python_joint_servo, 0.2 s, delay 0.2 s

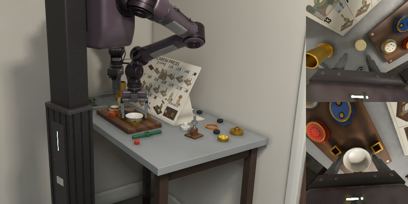R joints 64 8 -116 101 -66 -30 136, 245 2 48, -1 -2 -100, 72 -69 0, 94. L joints 82 58 -120 106 -55 -14 76, 384 283 92, 0 0 -100, -85 -52 0, 58. Torso joints 814. Base. Camera -944 -1235 630, 70 66 -29, 69 -72 2
right.servo_j([1.117, 0.142, -2.028, 1.760, -1.156, -0.525, 2.375])
right.gripper.move(0.094)
left.servo_j([1.424, 1.015, -2.094, 1.842, -0.956, -0.239, 1.318])
left.gripper.move(0.058)
torso.move(0.814)
base.move(0.000, 0.000, 0.000)

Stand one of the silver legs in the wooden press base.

right.servo_j([1.171, 0.198, -1.989, 1.888, -1.226, -0.518, 2.467])
left.servo_j([1.425, 0.997, -2.077, 1.864, -1.074, -0.220, 1.487])
left.gripper.move(0.038)
